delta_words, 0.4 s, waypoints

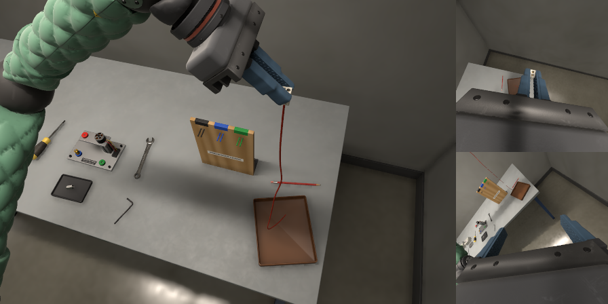R -68 600 -399, 31 60 74, 71 37 -60, 110. L 47 315 275, 68 70 -20, -29 0 -96, 9. Camera 1038, -6 86 51, 100 7 0

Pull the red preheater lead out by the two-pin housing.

R tipaway 0 L right 0 close 9
